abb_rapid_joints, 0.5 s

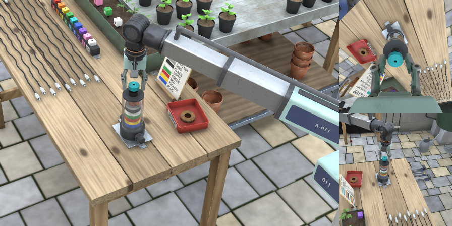R joints 54 100 177 177 0 -100 64, 518 -649 224, 0 0 -100, 88 -47 0, 49. Torso joints 615. Base. Camera 1253 625 1421, -43 -61 -67, -85 52 7
MoveAbsJ [54.2,100.4,176.6,176.6,-0.1,-100.2,63.9], vmax, fine, tool0;
g_MoveTo 49.1;
Set_torso [614.6];
Set_base [0.0,0.0,0.0];

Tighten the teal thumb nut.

MoveAbsJ [54.1,100.4,176.6,176.6,-0.3,-100.2,-13.8], vmax, fine, tool0;
